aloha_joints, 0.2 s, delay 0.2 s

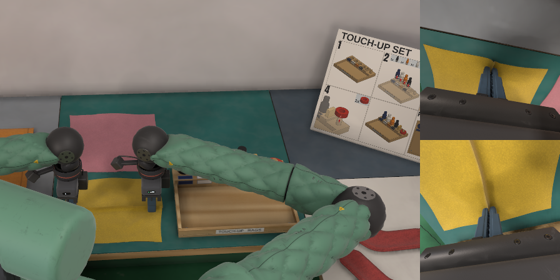R joints 75 55 -81 120 -100 91 157, 660 -233 833, 0 0 -100, 100 -5 0, 2. L joints 77 27 -84 111 -101 93 -10, 667 -33 833, 0 0 -100, 100 -4 0, 2. Torso joints 581. Base. Camera -585 -182 2127, 75 -11 -65, -11 -99 5
[1.346, 0.478, -1.474, 1.931, -1.766, 1.630, -0.178, 0.02, 1.302, 0.958, -1.418, 2.091, -1.747, 1.588, 2.739, 0.02, 0.581, 0.000, 0.000, 0.000]

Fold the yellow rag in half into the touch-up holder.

[1.353, 0.480, -1.468, 1.936, -1.756, 1.637, -0.175, 0.03, 1.309, 0.959, -1.411, 2.096, -1.737, 1.596, 2.742, 0.00, 0.580, 0.000, 0.000, 0.000]
